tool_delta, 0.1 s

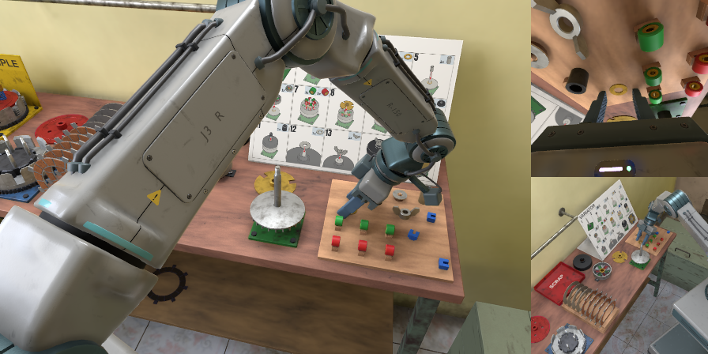R 154 563 584, -42 88 23, -48 0 -87, 42. Camera 578, -1 64 77, 100 2 0

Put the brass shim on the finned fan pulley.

R501500502500501500476
